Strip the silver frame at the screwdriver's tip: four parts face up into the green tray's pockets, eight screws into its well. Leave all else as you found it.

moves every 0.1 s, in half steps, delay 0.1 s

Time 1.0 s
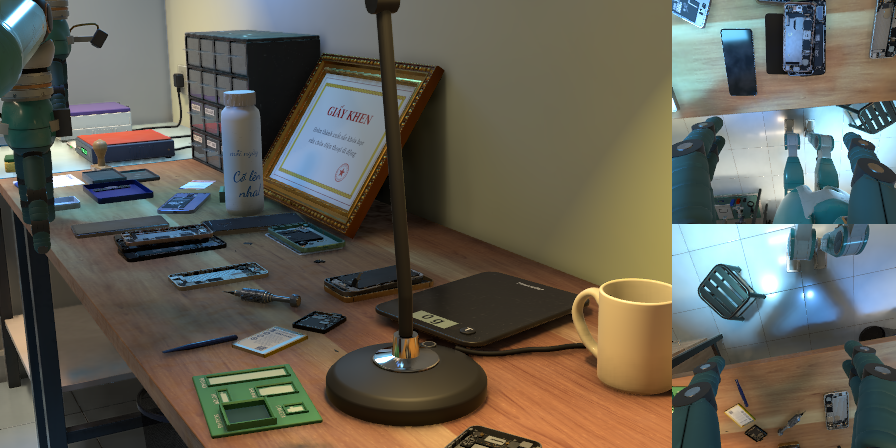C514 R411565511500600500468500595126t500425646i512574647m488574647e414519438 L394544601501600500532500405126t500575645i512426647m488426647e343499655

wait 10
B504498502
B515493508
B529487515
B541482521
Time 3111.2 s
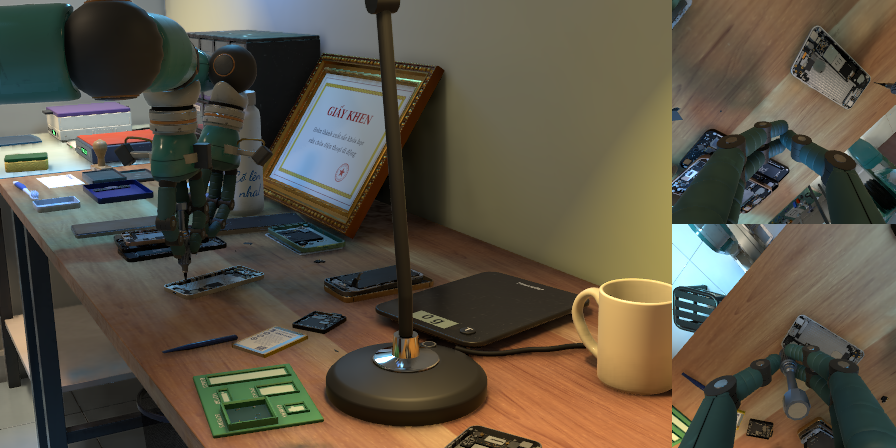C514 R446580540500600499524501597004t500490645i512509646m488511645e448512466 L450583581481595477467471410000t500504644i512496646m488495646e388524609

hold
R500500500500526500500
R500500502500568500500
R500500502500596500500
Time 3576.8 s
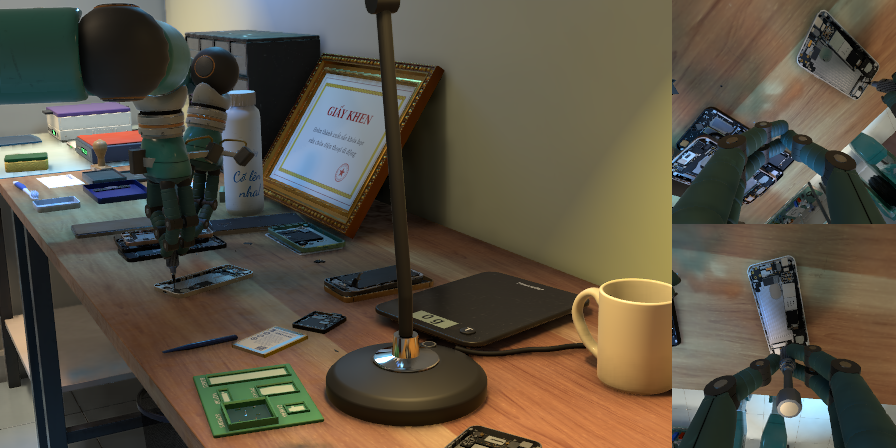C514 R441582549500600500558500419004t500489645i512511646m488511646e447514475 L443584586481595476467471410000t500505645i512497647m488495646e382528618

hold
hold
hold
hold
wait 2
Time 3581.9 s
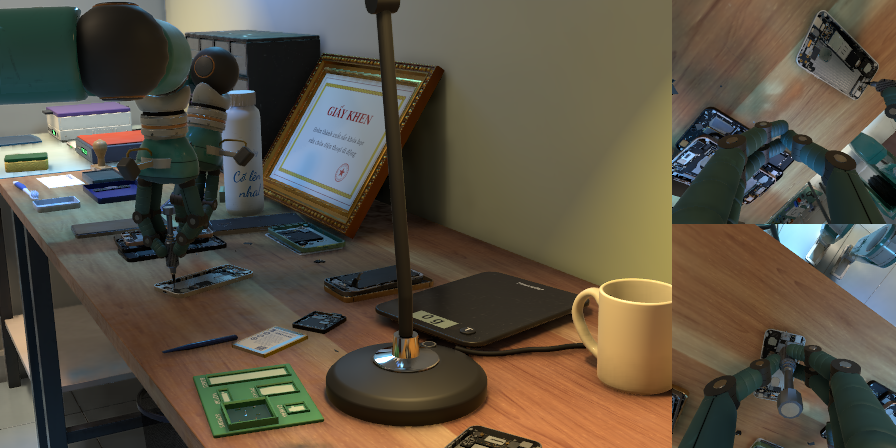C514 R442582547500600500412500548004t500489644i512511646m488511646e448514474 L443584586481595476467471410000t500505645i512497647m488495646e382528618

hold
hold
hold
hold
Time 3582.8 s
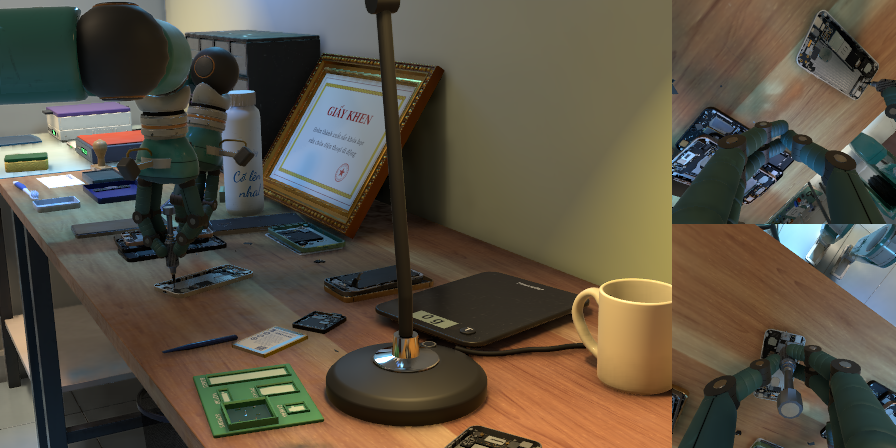C514 R442582547500600500412500548004t500489644i512511646m488511646e448514474 L443584586481595476467471410000t500505645i512497647m488495646e382528618

R500506502498440500500e499498506
R500506502500416500500
R500504502500404500500
R500506502498398500500
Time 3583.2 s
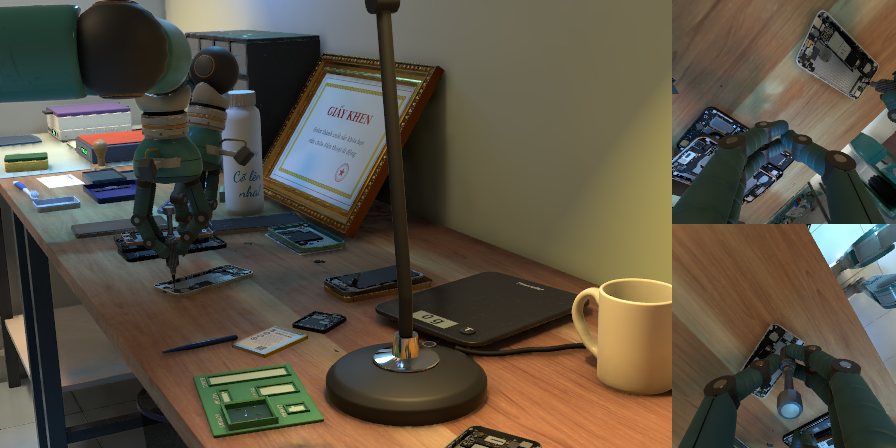C514 R442583548500600500400500503004t500489644i512511646m488511646e447513474 L443584586481595476467471410000t500505645i512497647m488495646e382528618

R501506504498396500500e501498504
R498506502500396500500
R498504500500396500500
R498504500498396500500
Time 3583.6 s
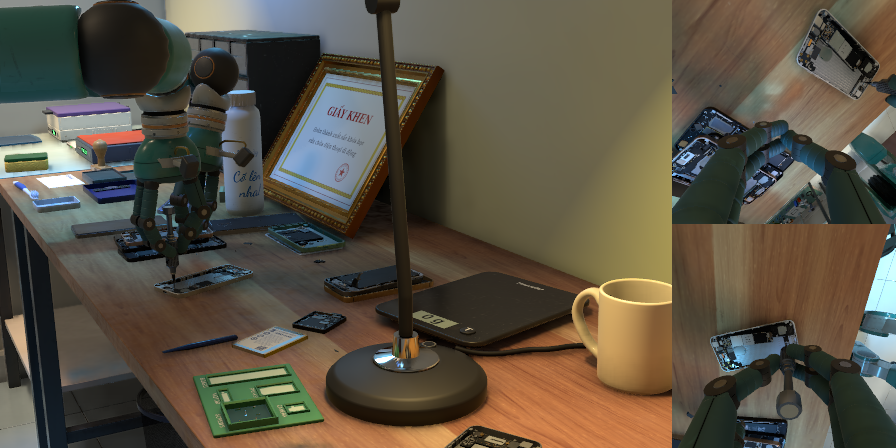C514 R442583549500600500425500434004t500489644i512511646m488511646e447513475 L443584586481595476467471410000t500505645i512497647m488495646e382528618

R498506502498404500500e499500506
R498506502500438500500
hold
hold
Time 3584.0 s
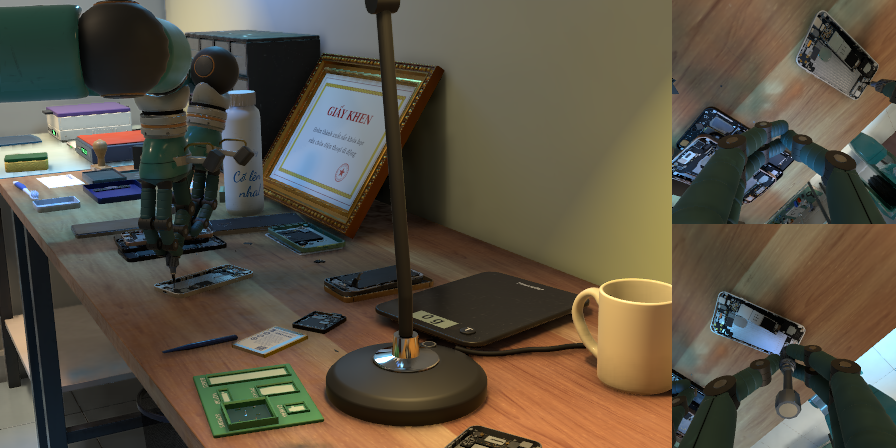C514 R442583549500600500471500404004t500489644i512511646m488511646e447513475 L443584586481595476467471410000t500505645i512497647m488495646e382528618

hold
hold
hold
hold
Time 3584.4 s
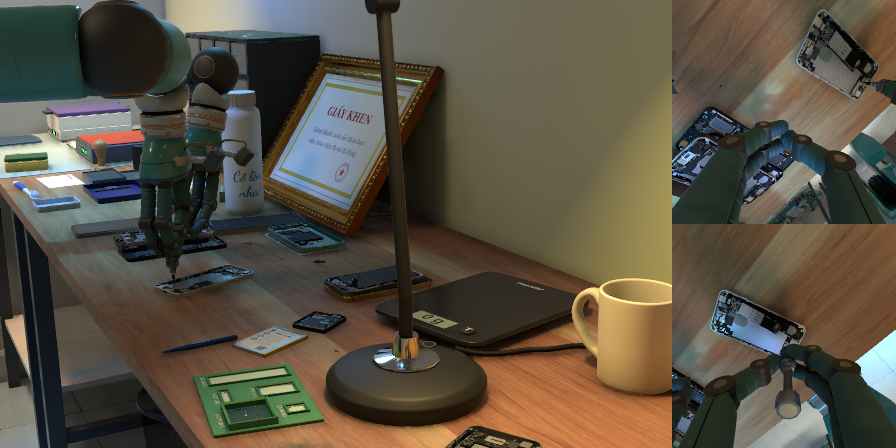C514 R442583549500600500471500404004t500489644i512511646m488511646e447513475 L443584585481595476467471410000t500505645i512497647m488495646e382528618

hold
hold
hold
hold
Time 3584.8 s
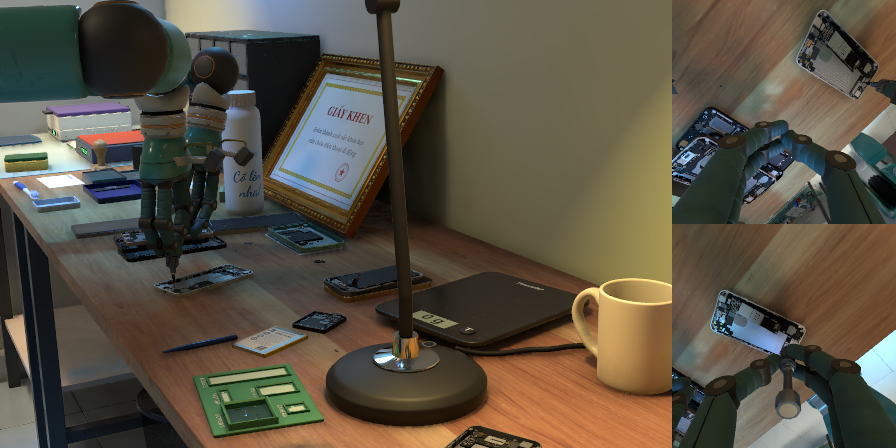C514 R442583549500600500471500404004t500489644i512511646m488511646e447513475 L443584585481595476467471410000t500505645i512497647m488495646e382528618

hold
hold
hold
R502500498
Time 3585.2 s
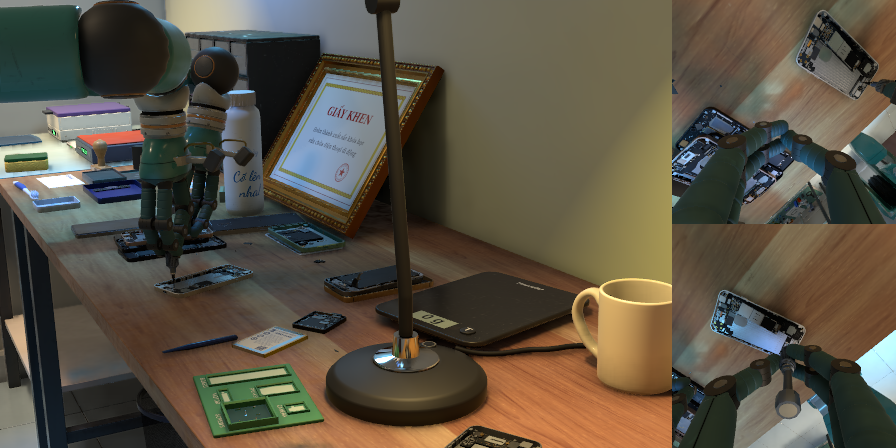C514 R442583549500600500471500404004t500489644i512511646m488511646e447513475 L443584585481595476467471410000t500505645i512497647m488495646e382528618

R502496498
R500488500
R500482502500506500500
R502486500500540500500
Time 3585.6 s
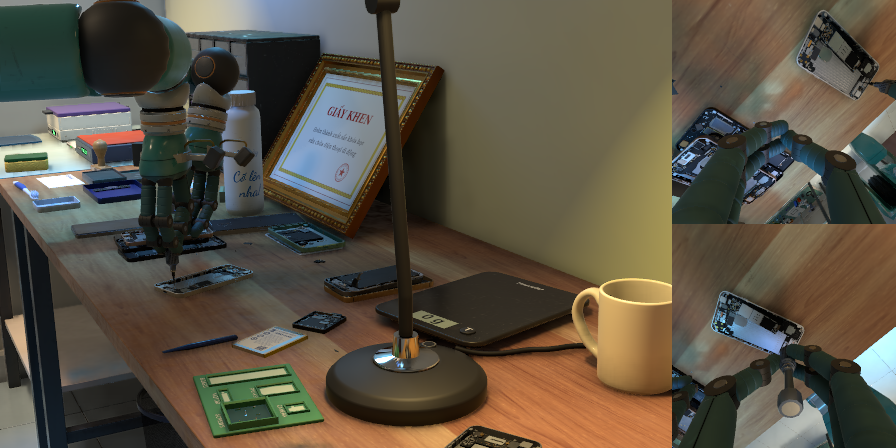C514 R442580549500600500470500405004t500489644i512511646m488511646e447512475 L443584586481595476467471410000t500505645i512497647m488495646e382528618

R504494497500578500500
R504500497500596500500e500494498
R502500498500600500500
R502500498500600500500
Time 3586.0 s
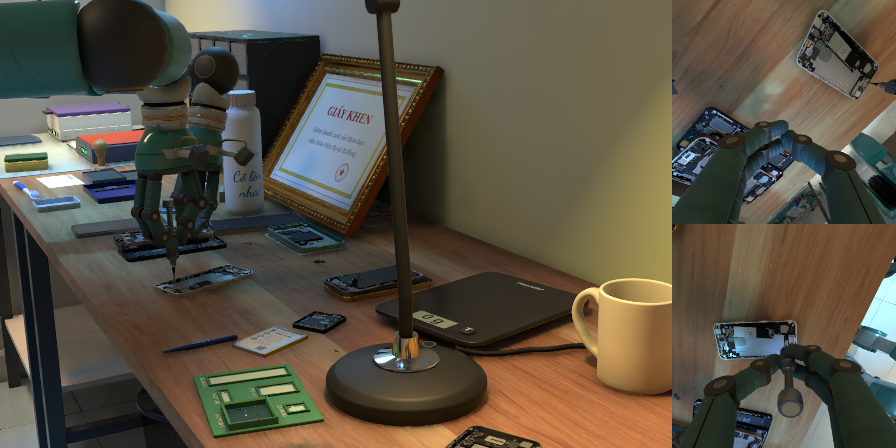C514 R443580548500600500425500434004t500489644i512511646m488511646e447512475 L443584586481595476467471410000t500505645i512497647m488495646e382528618

R500502498500600500500
R500500498500600500500e500494500
R499500496500592500500
R500500498500558500500
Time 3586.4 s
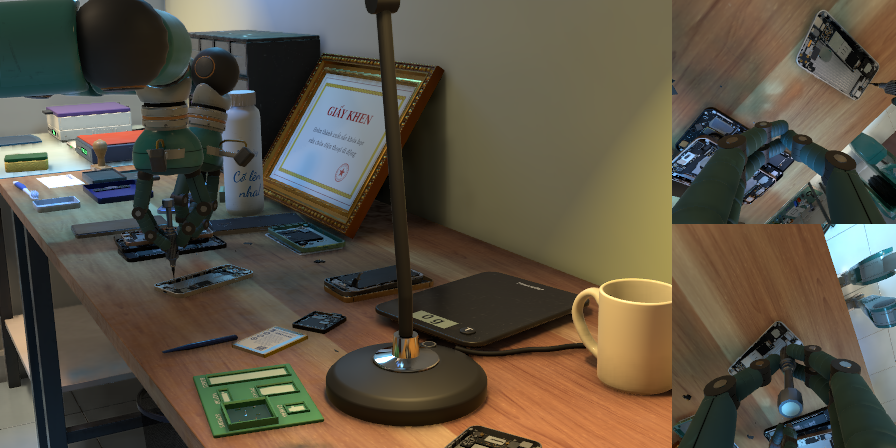C514 R443580548500600500400500502004t500489644i512511646m488511646e447512474 L443584585481595476467471410000t500505645i512497647m488495646e382528618

R500500500500522500500
hold
hold
R500500498500542500500
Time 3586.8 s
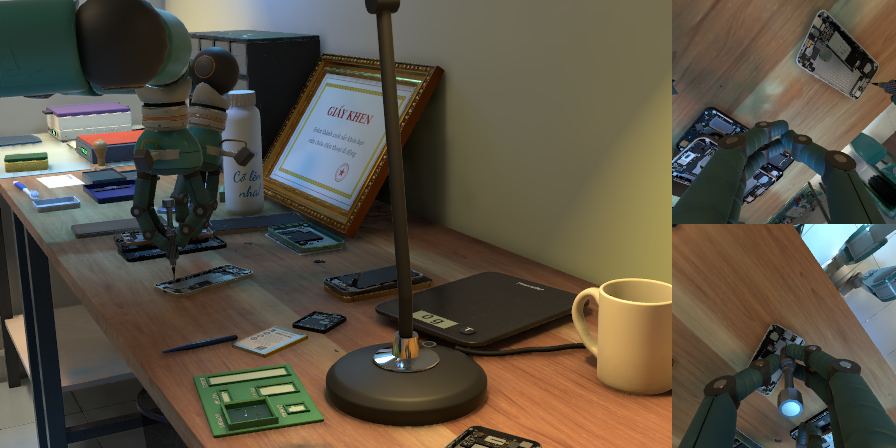C514 R443580548500600500402500519004t500489644i512511646m488511646e447511474 L443584586481595476467471410000t500505645i512497647m488495646e382528618

R499500496500586500500
R497500496500604500500
R498500498500606500500e500494498
R498500498500606500500
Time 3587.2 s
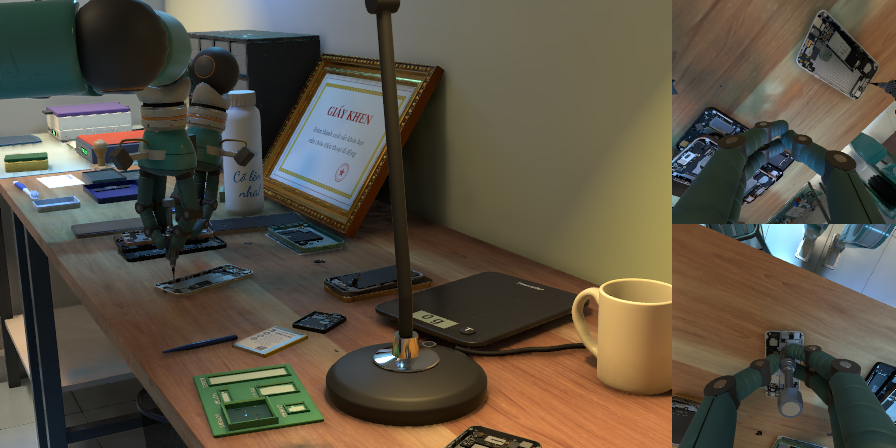C514 R442580547500600500437500578004t500489644i512511646m488511646e447511474 L443584586481595476467471410000t500505645i512497647m488495646e382528618

R498498498500606498500
R496500499500606500500
R496500501500608500500e500494500
R498500500500606500500
